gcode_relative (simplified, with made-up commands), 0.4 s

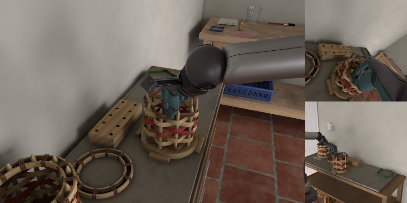R 540 114 159, 5 -13 -99, 62 -77 13, 0, tips 15 40 123, 23 50 126, 6 51 125, -10 43 56, -22 42 51. Base. Camera 390 637 525, 31 -80 -52, -93 -36 1

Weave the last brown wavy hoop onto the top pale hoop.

G91 G1 X0.1 Y0.1 Z-7.5
M100 (thumb) -0.8 -1.2 0.1
M100 (middle) -0.6 -0.6 -1.3
